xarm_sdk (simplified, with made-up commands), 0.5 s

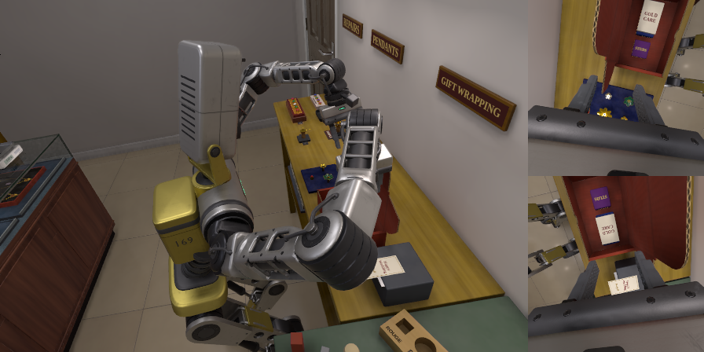R 388 -154 218, 13 15 -98, 98 -16 11, 56. L 459 57 225, 12 -28 -95, -97 16 -17, 55. Base. Camera 71 -664 728, 13 79 -60, 95 -26 -14
right.set_servo_cartesian([388.5, -154.2, 217.5, 173.6, -9.9, 82.1])
right.set_gripper_position(434)
left.set_servo_cartesian([458.9, 56.7, 225.4, -169.7, -14.8, -101.9])
left.set_gripper_position(427)
base.move(0.0, 0.0, 0.0)

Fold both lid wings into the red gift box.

right.set_servo_cartesian([414.9, -203.5, 224.5, 169.9, -14.6, 82.8])
left.set_servo_cartesian([459.4, 55.9, 224.9, -169.6, -14.8, -101.9])
